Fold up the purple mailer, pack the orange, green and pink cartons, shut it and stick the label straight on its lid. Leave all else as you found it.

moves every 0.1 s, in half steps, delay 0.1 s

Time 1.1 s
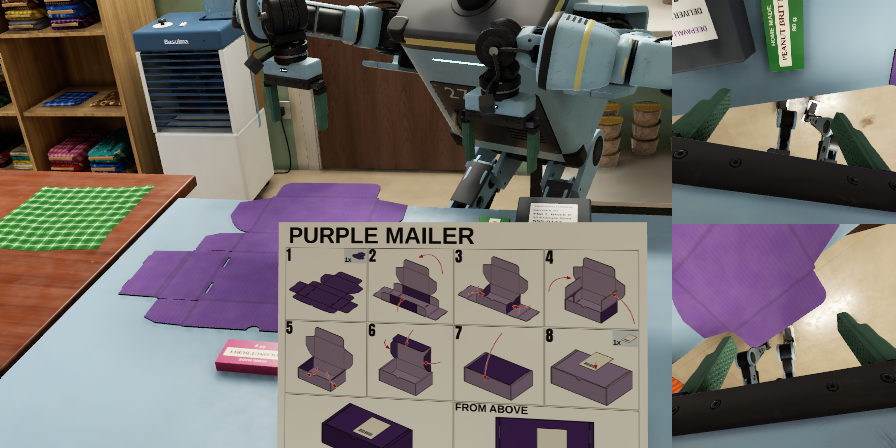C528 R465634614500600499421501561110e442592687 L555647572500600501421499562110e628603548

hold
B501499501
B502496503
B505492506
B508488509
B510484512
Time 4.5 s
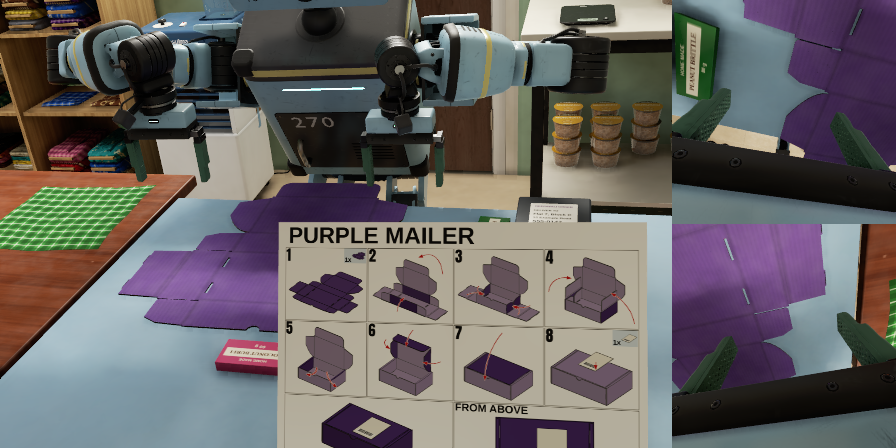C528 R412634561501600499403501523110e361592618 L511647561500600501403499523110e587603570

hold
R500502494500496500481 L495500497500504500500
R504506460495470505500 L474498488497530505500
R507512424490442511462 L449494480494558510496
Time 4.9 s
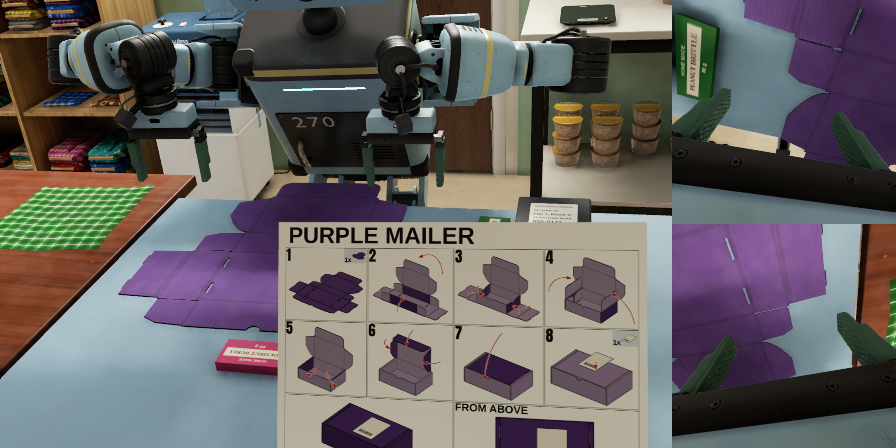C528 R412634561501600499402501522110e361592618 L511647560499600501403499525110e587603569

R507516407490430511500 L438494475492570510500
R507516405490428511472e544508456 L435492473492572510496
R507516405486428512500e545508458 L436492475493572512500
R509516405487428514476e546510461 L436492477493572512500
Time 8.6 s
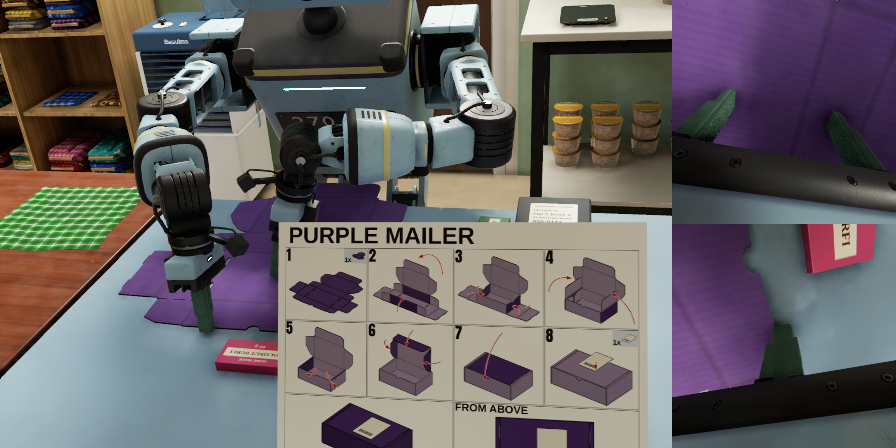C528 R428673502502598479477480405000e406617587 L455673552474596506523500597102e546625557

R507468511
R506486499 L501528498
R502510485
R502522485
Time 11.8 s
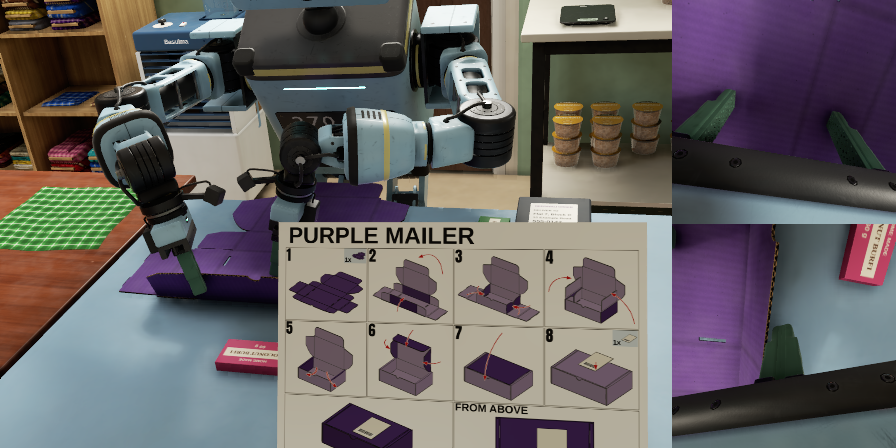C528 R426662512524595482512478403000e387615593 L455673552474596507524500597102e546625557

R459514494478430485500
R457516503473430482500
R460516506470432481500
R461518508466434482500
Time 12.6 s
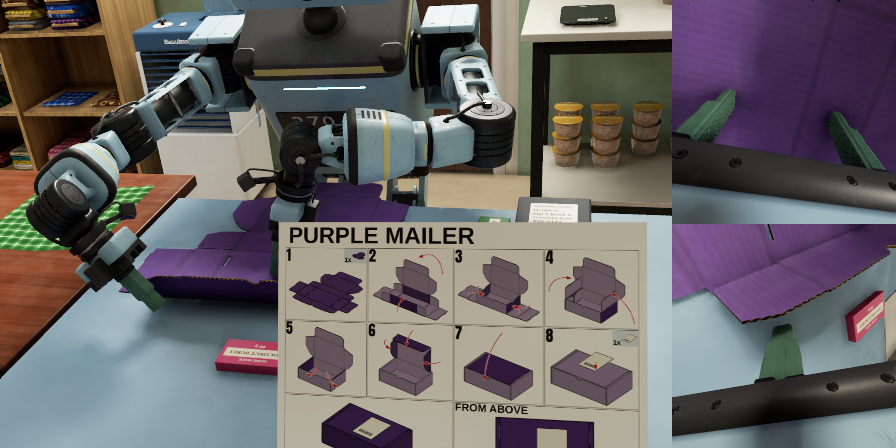C528 R408667512560578485574438475000e382627597 L455673552474596507524500597102e546625557

hold
R497502497
hold
hold
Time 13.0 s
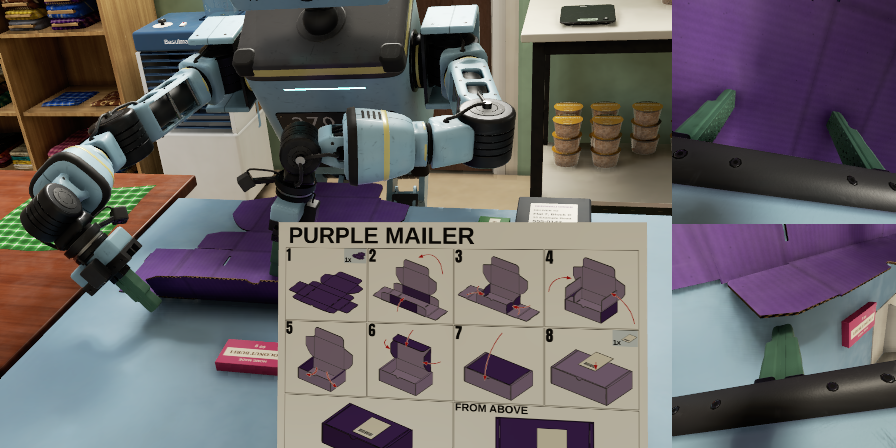C528 R407667513562577485575436483000e381627597 L455673552474596507524500597102e546625557

R499508511
R500516533500502502500
R500516548500504502500
R500496556501502506500
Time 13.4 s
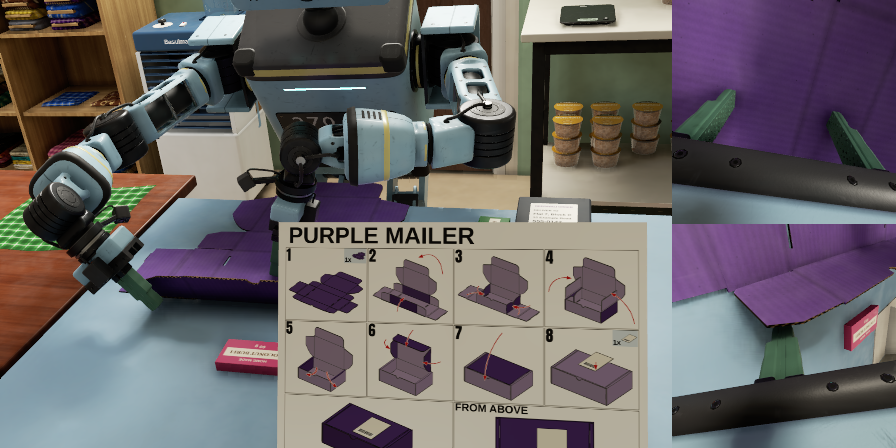C528 R407668515562577485575436482000e375629601 L455673552474596507524500597102e546625557

R505480559505500511500
R518474555506500517500
R532474545505500521500e476468519
R546478534504500522500
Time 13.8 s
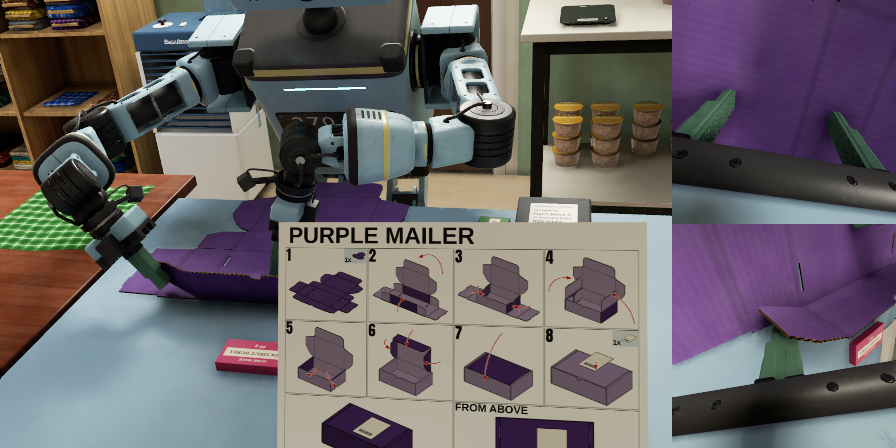C528 R409665529555582486580443480000e363629611 L455673552474596507524500597102e546625557

R555488523501500520500
R562496509499500521500
R564504494497500519500
R562514478495500514500
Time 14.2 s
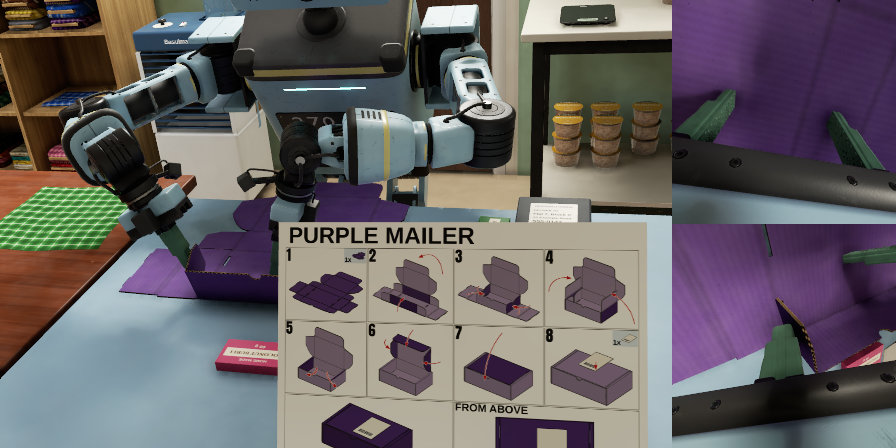C528 R421662535540590485588457479000e363623610 L455673552474596507524500597102e546625557

R556520467494500508500e541500465
R538520463493500504500e532500473
R522518465494500501500e524502481
R512518468496498499500e521506484
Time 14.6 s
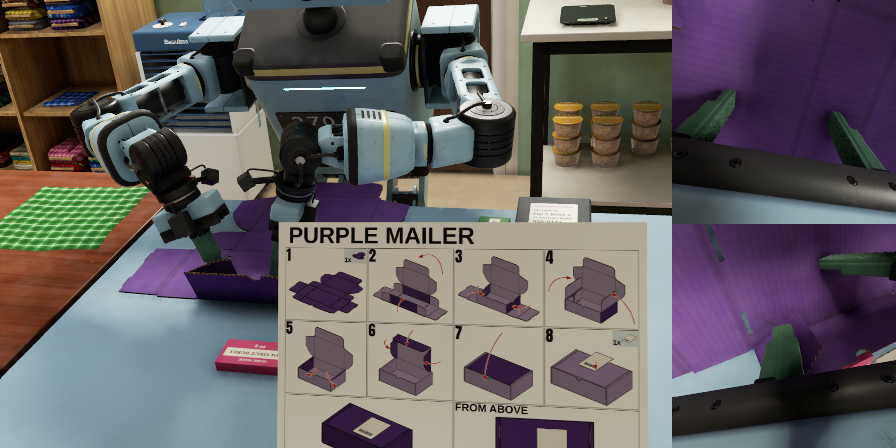C528 R432665529533592481591463481000e371622603 L455673552474596507524500597102e546625557

R509516471496498499500
R504512483
R500500502
R495478538508500492500
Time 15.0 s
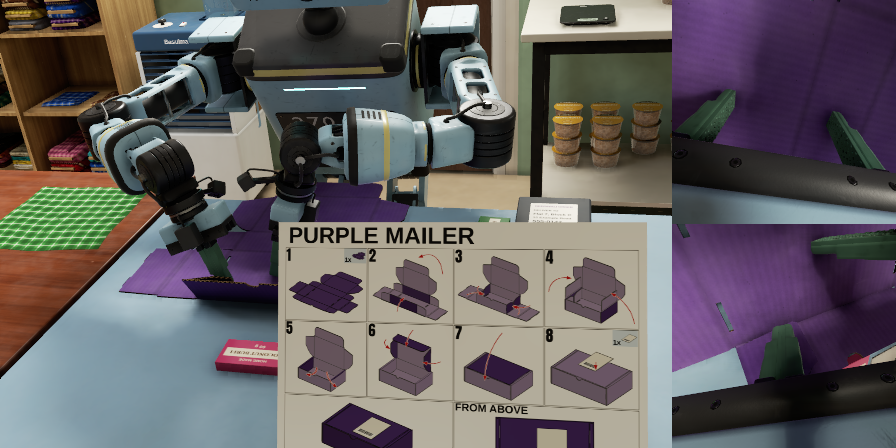C528 R435667524533592479591463483000e375624600 L455673552474596507524500597102e546625557

R487460571515500486500
R475462589516500492500
R462474594516500504500e443478552
R452486595514500515500
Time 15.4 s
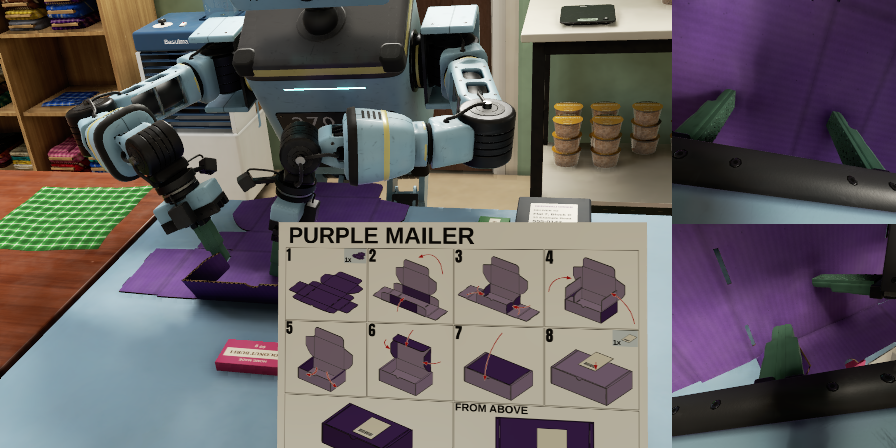C528 R432661538539591486589459479000e366623607 L455673552474596507524500597102e546625557

R443496593512500522500
R436504591511500528500
R436510589510500532500
R444524587510500532500
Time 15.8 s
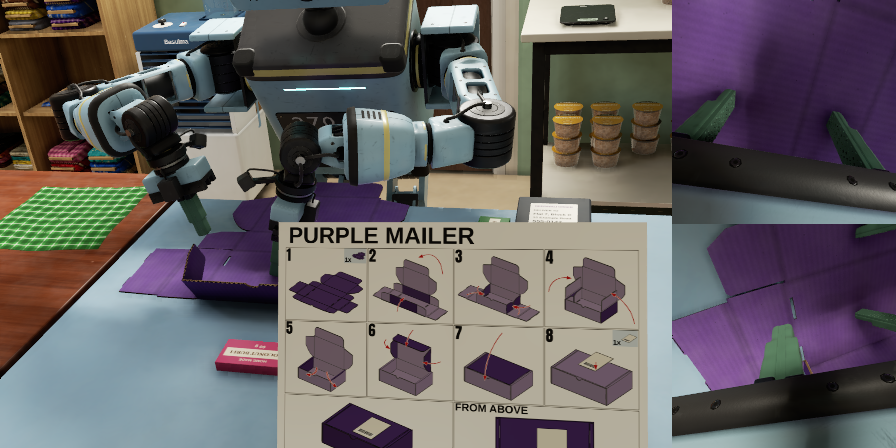C528 R420659559524597493594475476000e356618618 L455673552474596507524500597102e546625557

R455536582510500531500e478492535
R470546561508500523500
R484552535506500515500
R495554514
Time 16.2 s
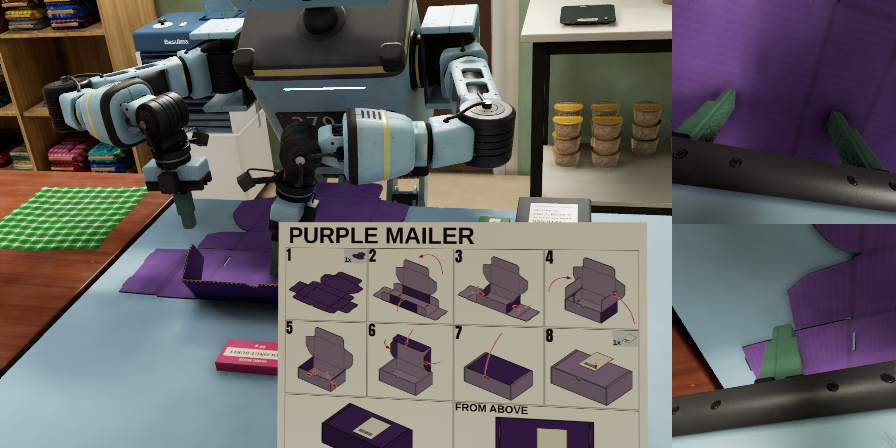C528 R411666576503600498597497475000e350617626 L455673552474596507524500597102e546625557

R500546500
R501528498
hold
hold
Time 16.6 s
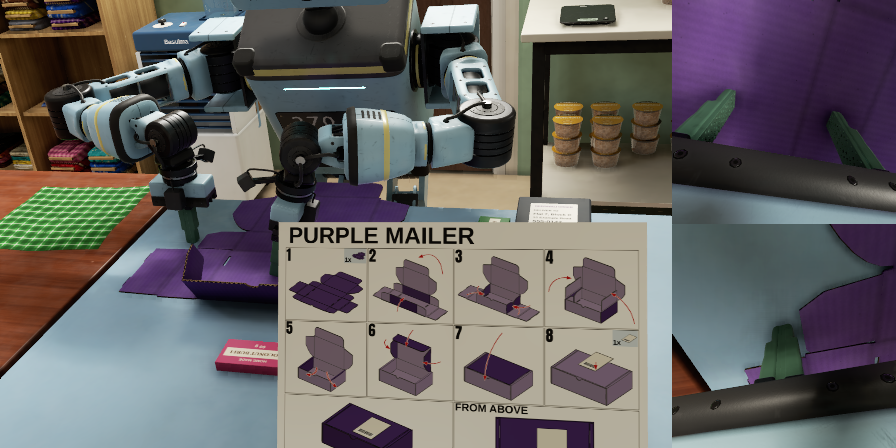C528 R410674578500600499597500475000e350620626 L455673552474596507524500597102e546625557

R507508496
R516508496
R523506494
R525506494
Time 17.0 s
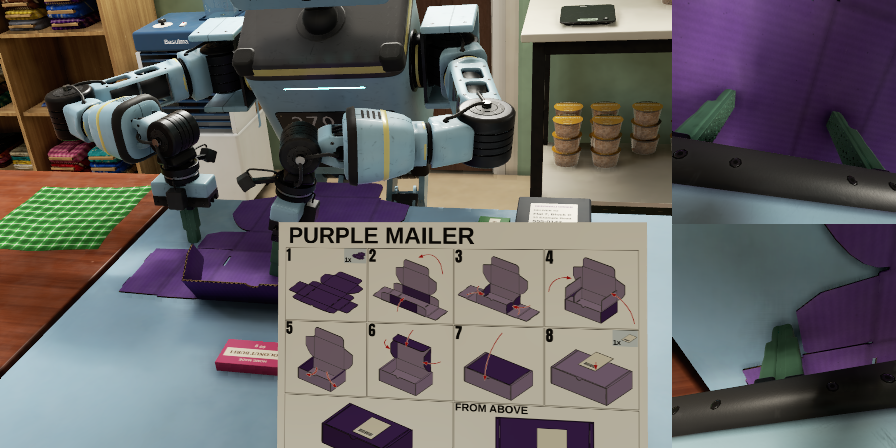C528 R412674577500600500597500475000e351620625 L455673552474596507524500597102e546625557

R516502496497500488500
R512500497494498477500
R512496497493498463500
R514492497490498451500e466512569
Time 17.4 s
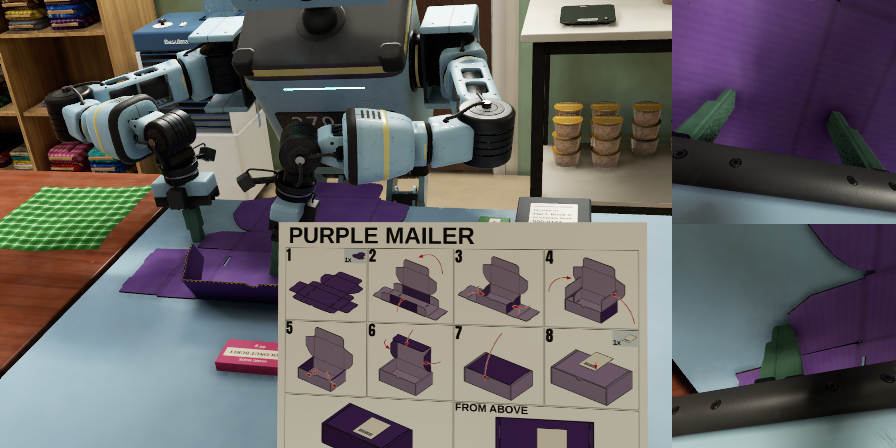C528 R413673577510600497596490475000e350621627 L455673552474596507524500597102e546625557

R514488497487500448500e467512574
R516486496487500448500e476516568
R517486496488498453500e483516556
R521484495490498461500e489508538
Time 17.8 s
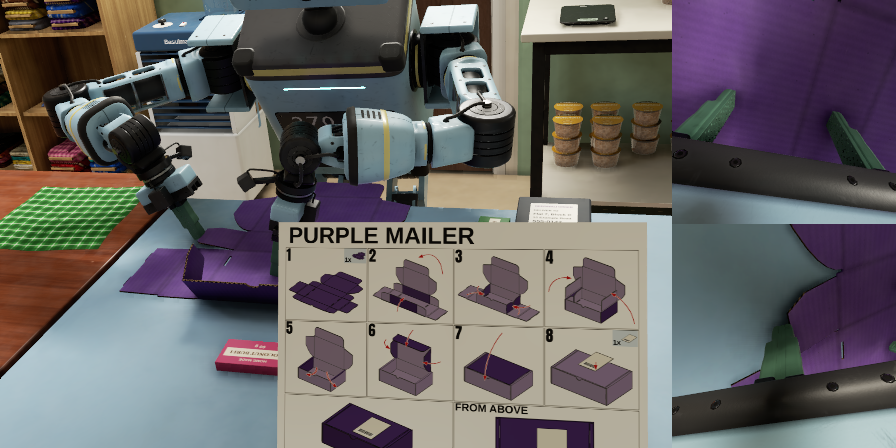C528 R414671577544589488586454478000e343624642 L455673552475596507524500597102e546625557

R527482493494498475500e497506513
R535480491498500486500e504506491
R547480488501500498500e510500466
R554482484501498506500e517496446
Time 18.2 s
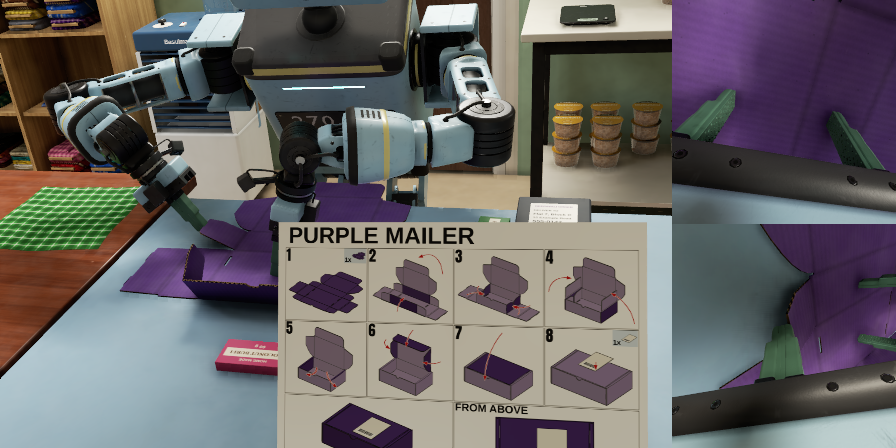C528 R417665576556582485579442479000e342625647 L456673552475597507524500597102e546624557

R555486482503498514500e520488435
R546484486504500517500
R546492486504500517500
R546500484504500516500
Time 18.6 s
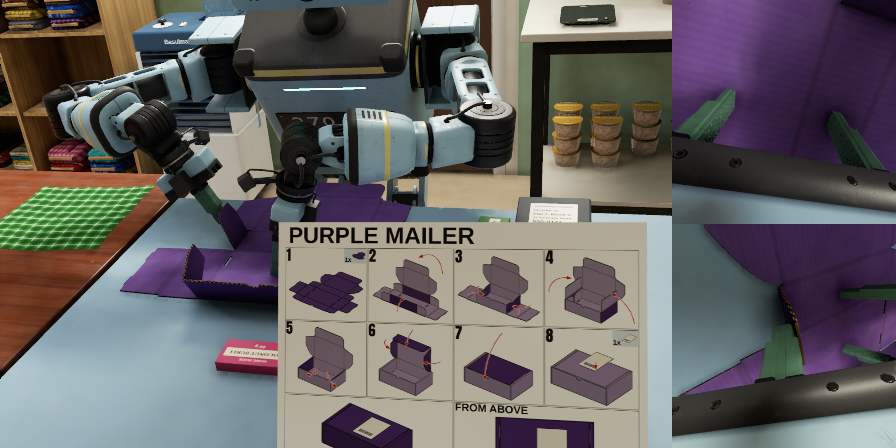C528 R429662573547587488585451479000e346623634 L456673552475596507524500597102e546625557

R542508485503500512500
R542514485502500508500
R548518486
R552520485
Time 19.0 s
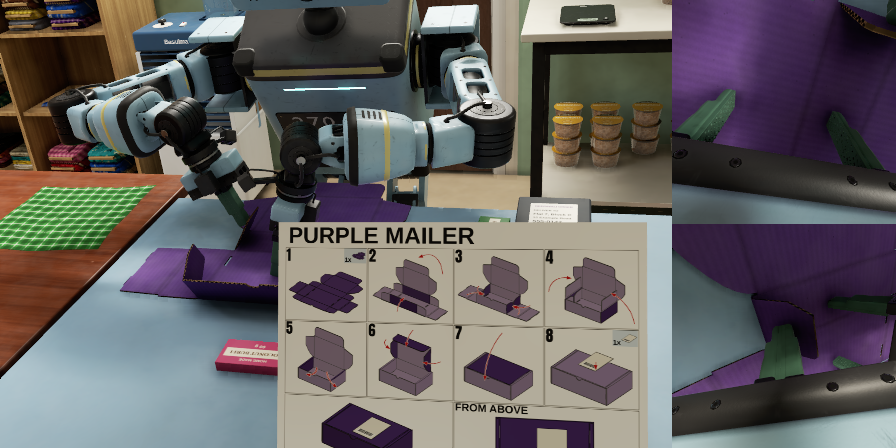C528 R439664571540591489588459478000e353622622 L456673552475596507524500597102e546625557

R542524487
R526526489
R513526493e508506492
R505526497500500500500
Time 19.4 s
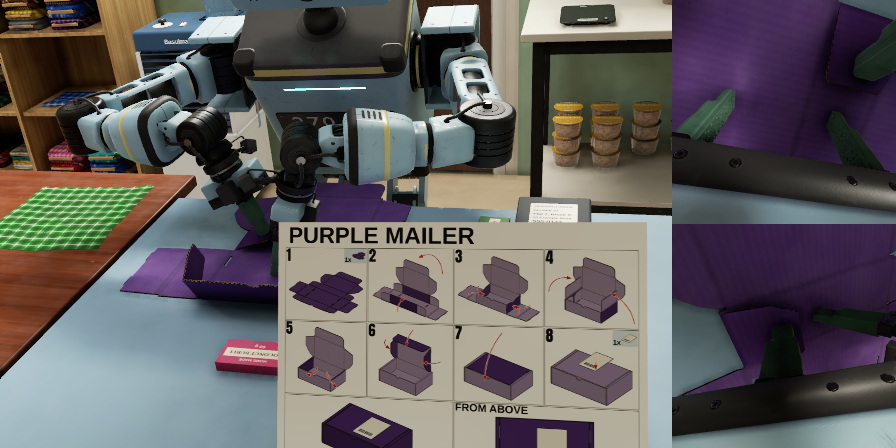C528 R447669569540591490588459478000e359625615 L456673552475596507524500597102e546625557

R501518498
R497504495502500501500
R478474485
R455442470500500502500
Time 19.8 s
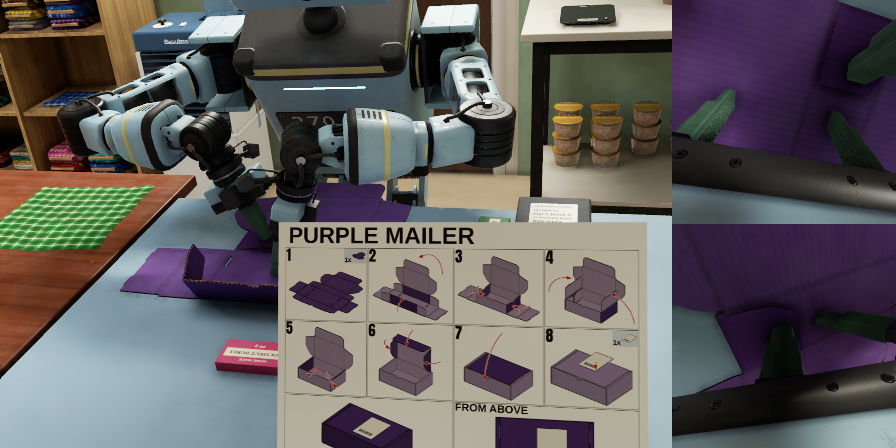C528 R447670568539592490589460478000e360625614 L456673552474596507524500597102e546625557

R442436451501500506500
R436454436505500513500
R419478450507500519500e506468492
R400494474506500525500e490470511
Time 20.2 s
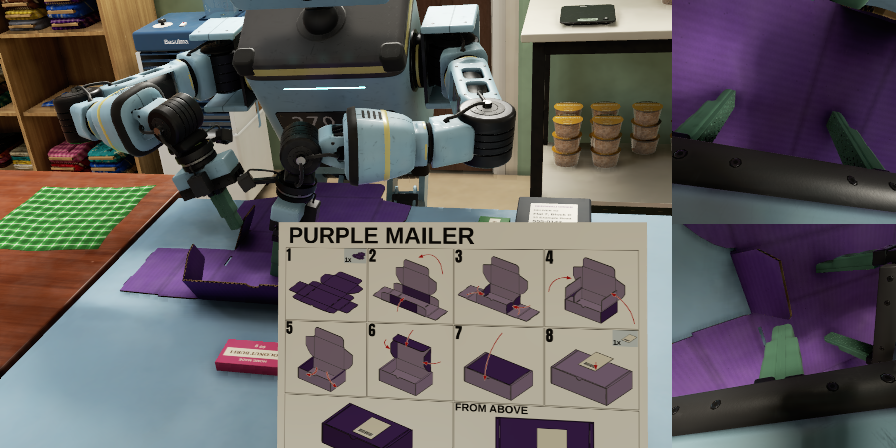C528 R434658558533594492591466477000e360619614 L456673552474596507524500597102e546625557

R390502491507500527500e483478521
R387508494507500527500e485484520
R389518495506500523500
R394526498505500519500
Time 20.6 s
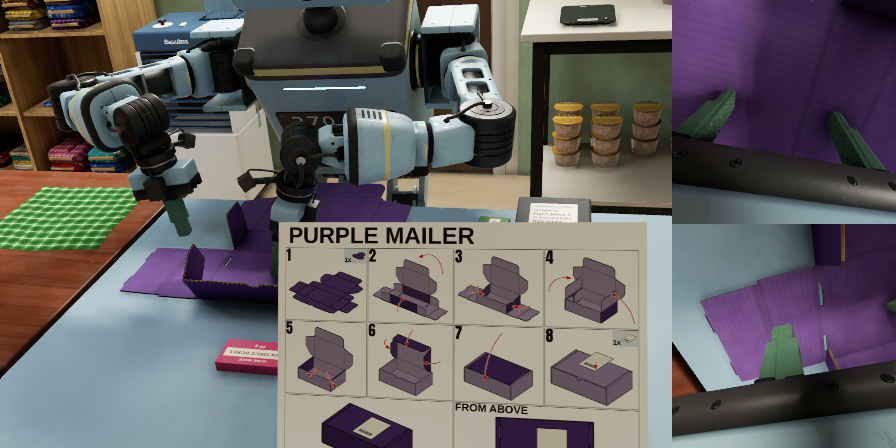C528 R410658556514599496596486476000e357614617 L456673552475596507524500597102e546625557

R395532500504500516500
R401532499503500514500
R425540498503500512500
R456546499502500508500e492508510
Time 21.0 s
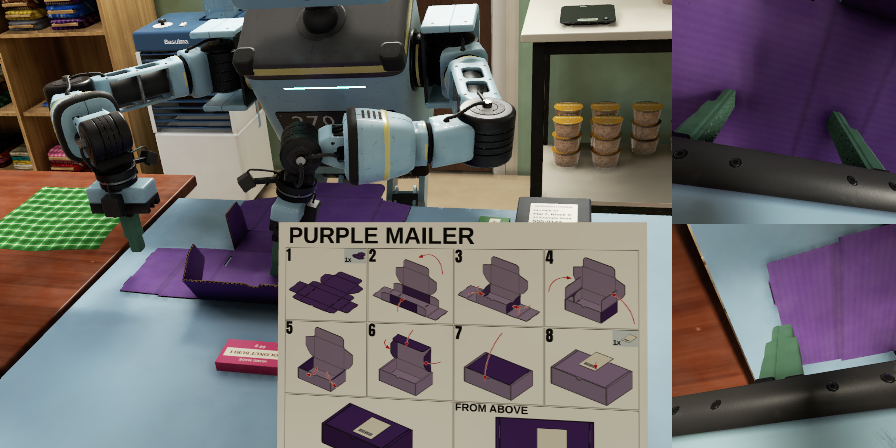C528 R391664556504600499597496476000e352615624 L456673552475596507524500597102e546624557

R483550498
R497544497
R501528496
hold
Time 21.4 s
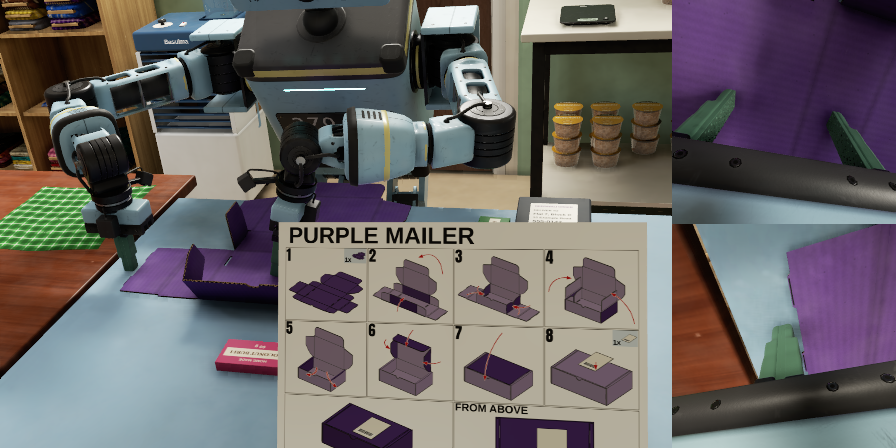C528 R385674556500600500597500476000e351618625 L456673552475596507524500597102e546625557

hold
R505510497
R512508497
R517506496
R520506497501502498500
